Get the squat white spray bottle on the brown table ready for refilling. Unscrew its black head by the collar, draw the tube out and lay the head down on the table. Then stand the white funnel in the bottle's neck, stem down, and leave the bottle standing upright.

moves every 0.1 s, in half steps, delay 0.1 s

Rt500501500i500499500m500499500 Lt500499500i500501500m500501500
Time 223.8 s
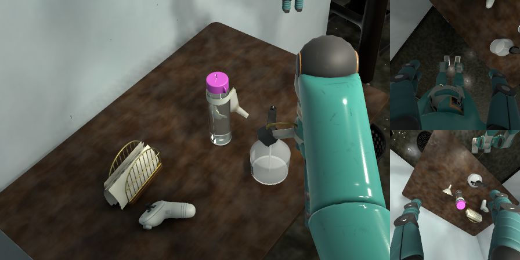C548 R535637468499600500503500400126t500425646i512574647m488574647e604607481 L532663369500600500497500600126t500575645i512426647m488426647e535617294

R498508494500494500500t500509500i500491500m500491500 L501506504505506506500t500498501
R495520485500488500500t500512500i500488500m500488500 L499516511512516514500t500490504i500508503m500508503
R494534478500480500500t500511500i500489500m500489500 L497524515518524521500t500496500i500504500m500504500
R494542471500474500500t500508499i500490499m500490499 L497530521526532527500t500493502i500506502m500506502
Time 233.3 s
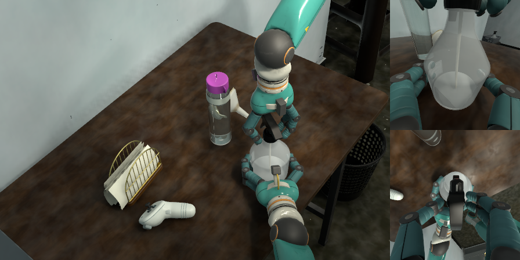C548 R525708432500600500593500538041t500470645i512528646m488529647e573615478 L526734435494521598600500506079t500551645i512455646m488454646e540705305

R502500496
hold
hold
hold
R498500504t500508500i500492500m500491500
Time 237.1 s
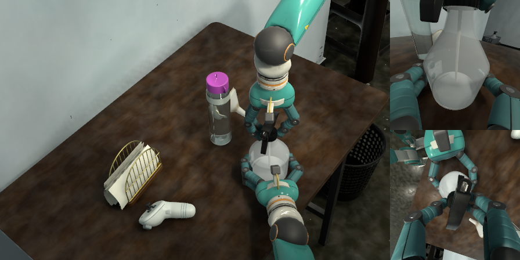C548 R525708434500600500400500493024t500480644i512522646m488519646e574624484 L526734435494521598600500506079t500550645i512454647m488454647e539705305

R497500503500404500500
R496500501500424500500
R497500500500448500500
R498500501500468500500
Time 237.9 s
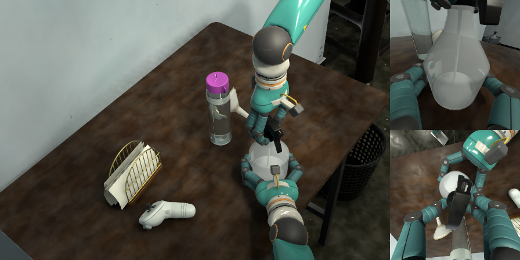C548 R524707434500600500426500432024t500480644i512522646m488519646e574624484 L526734435494521598600499506079t500550645i512454647m488454647e539705305

hold
Rt500520492i500482494m500486496
Rt500507498i500494499m500495499
Rt500499500i500501500m500501500
Rt500498500i500502500m500502500
Rt500498500i500503500m500503500
Rt500497500i500504500m500504500
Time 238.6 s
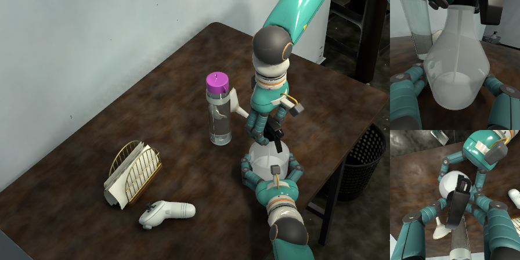C548 R524707434500600500427500432029t500476645i512525647m488521646e574624484 L527734435494521598600500506079t500550645i512454647m488454647e539705305

Rt500493500i500506500m500508500
Ri500504500
hold
Rm500503500
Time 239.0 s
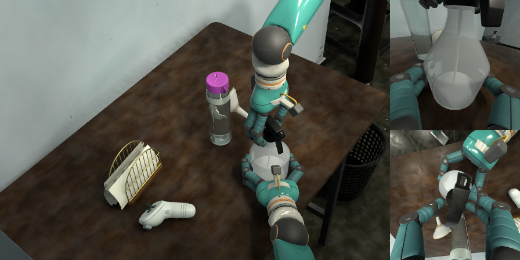C548 R524708434500600500426500432042t500470645i512529647m488528646e574624484 L527734435494521598600500506079t500550645i512454647m488454647e540705304

R500494497
R500468494
R501442492500502500500
R502436496500516500500
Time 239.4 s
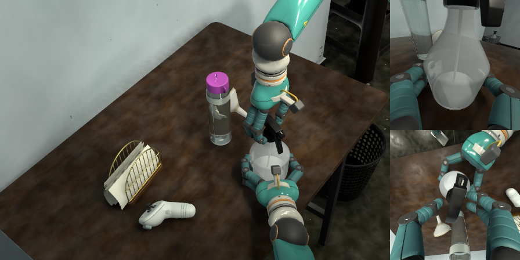C548 R524701433500600500426500433043t500469645i512530647m488529646e576623485 L527734435494521598600500506079t500550645i512454647m488454647e540705304

R502442499502534499500
R500462500502564499500
R499482498500590500500
R500496500500602500500
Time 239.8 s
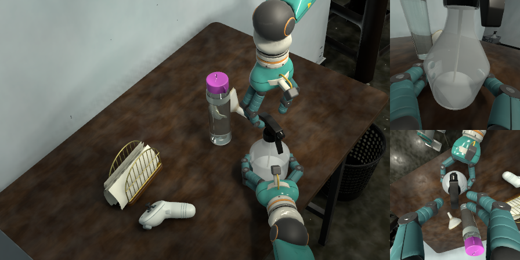C548 R524692433500600500404500472043t500469645i512530647m488530646e578621485 L526734435494521598600500506079t500550645i512454647m488454647e540705304

R500500500500604500500
R500500500502604499500e499498498
R500500500502604499500
R500502500500604500500
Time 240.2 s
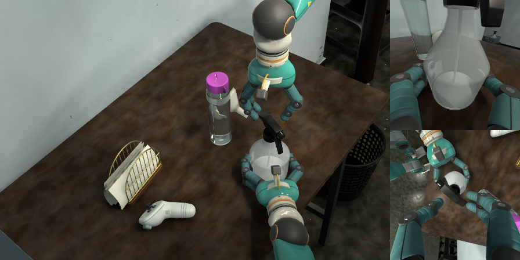C548 R524692433500600500412500548043t500469645i512530647m488530646e577621484 L526734435494521598600500506079t500550645i512454647m488454647e540705304

R500500500500604500500
R500500500500604500500
R500500500500604500500
R500500500500604500500
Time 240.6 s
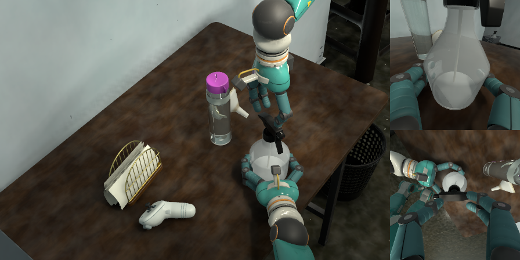C548 R524692433500600499472501596043t500469645i512530647m488530646e578619483 L526734435494521598600500506079t500550645i512454647m488454647e540705304

R500500500502604499500e500496497
R500500500502604499500
R500500500502604499500
R500500500501604502500
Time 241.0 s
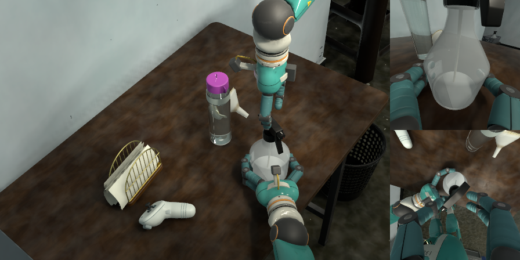C548 R524692433500600500548500588043t500469645i512530647m488530646e578617482 L526734435494521598600500506079t500550645i512454647m488454647e540705304

R499500498501604502500
R500500500500604500500
R500500500502604499500e500490494
R502500499500604500500
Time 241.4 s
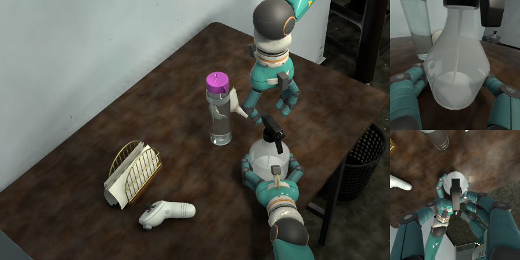C548 R524692433500600500596500528043t500469645i512530647m488530646e579615481 L526734435494521598600500506079t500550645i512454647m488454647e540705304

R500500500500604500500
R500500500500604500500
R500500500502604499500
R502500499502604499500
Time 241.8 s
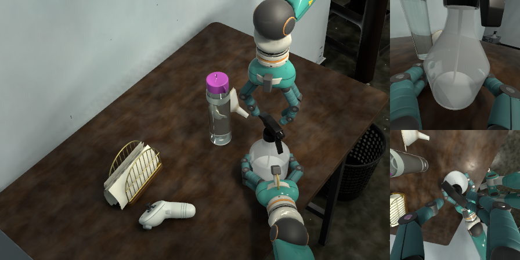C548 R524692433500600500588500452043t500469645i512530647m488530646e580611478 L526734435494521598600500506079t500550645i512454647m488454647e540705305

R500500500500604500500
R500500500500604500500e502494496
R500500500500604500500e500498497
R500502500500604500500e498502501
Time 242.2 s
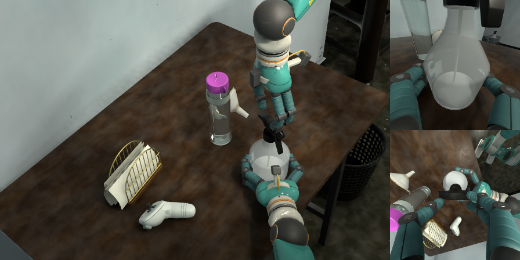C548 R524692433500600500529500404043t500469645i512530647m488530646e580609476 L527734435494521598600500506079t500550645i512454647m488454647e540705305

R500500500502604499500e499496496
R500504500502604499500
R500512500500600500500
R500534500500576500500
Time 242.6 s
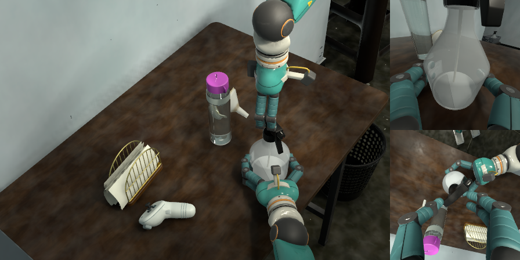C548 R524693433500600500454500411043t500469645i512530647m488530646e580606473 L527734435494521598600500506079t500550645i512454647m488454647e540705304

R500554500500548500500
R500560500500524500500e473504487
R502552499
R503534500
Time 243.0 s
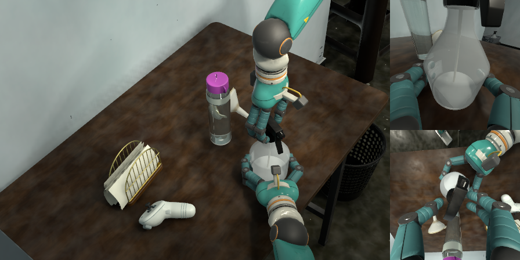C548 R524705433500600500435500424043t500469645i512530647m488530646e575605469 L526734435494521598600500506079t500550645i512454647m488454647e540705304

R500518500
hold
hold
hold
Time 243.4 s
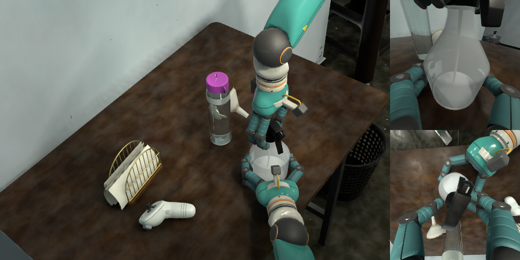C548 R524707433500600500435500424043t500469645i512530647m488530646e574606469 L526734435494521598600500506079t500550645i512454647m488454647e540705304

R500500500
Rt500503500i500496500m500496500
R502500499t500511500i500488500m500488500
Ri500488500
R502500499t500502500i500499500m500499500
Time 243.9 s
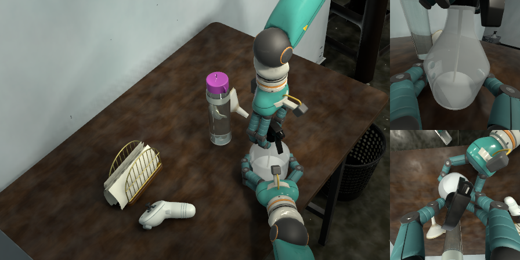C548 R525707433500600500435500424028t500476645i512521647m488521647e574606469 L526734435494521598600500506079t500550645i512454647m488454647e540705304

Rt500504498i500497498m500498498
Rt500515494i500490495m500491496
Rt500525489i500481493m500482493
Rt500525489i500482493m500482494
R499500498500496500500t500526489i500479493m500480493
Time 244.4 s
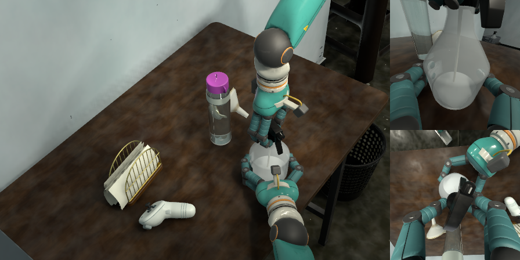C548 R525708432500600500435500424024t500479644i512520646m488520645e574606469 L526734435494521598600500506079t500550645i512454647m488454647e540705304

R499500498500474500500e499514514
R497500500500448500500e499528530
R498500501500422500500i500480492m500481493
R498500501498404501500
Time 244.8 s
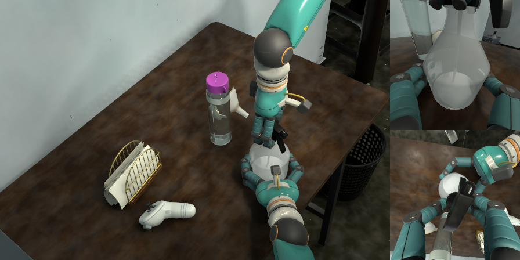C548 R525708432500600500466500406024t500478644i512520646m488519645e574610473 L526734435494521598600500506079t500550645i512454647m488454647e540705304

R497500500498398501500
R497500500500396500500
R497500500500396500500
R497498500498396501500e500520516
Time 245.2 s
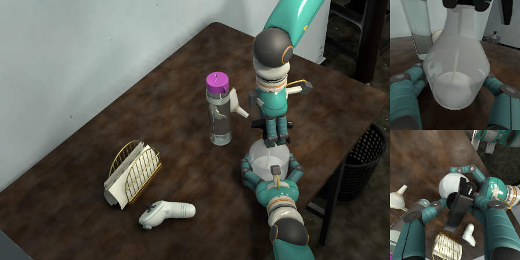C548 R524707432500600500541500409024t500479644i512520646m488519645e573614477 L526734435494521598600500506079t500550645i512454647m488454647e539705304

R497498500498396501500
R497500500500396500500
R499500498500396500500
R499498498498396501500
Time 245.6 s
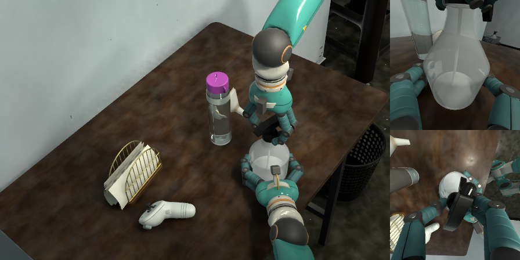C548 R524707432501600500594500465024t500479644i512520646m488520646e573617479 L526734435494521598600500506079t500550645i512454647m488454647e539705304

R499498498498396501500e499516511
R499500498500394503500
R499500498500396503500
R500498497498396501500
